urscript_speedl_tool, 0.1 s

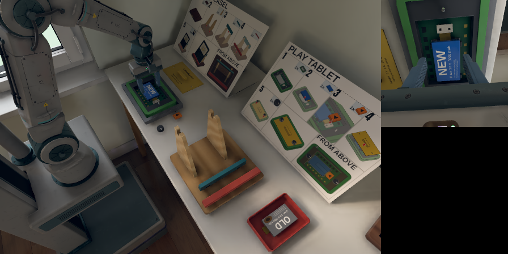R -171 653 692, 1 100 -2, -84 0 -54, 60. Camera 1473, -1 80 60, 100 2 0

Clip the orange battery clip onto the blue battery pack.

speedl(in_tool([0.251, -0.061, 0.009, 0.02, 0.30, 0.00]), a=5)
rq_move(116)
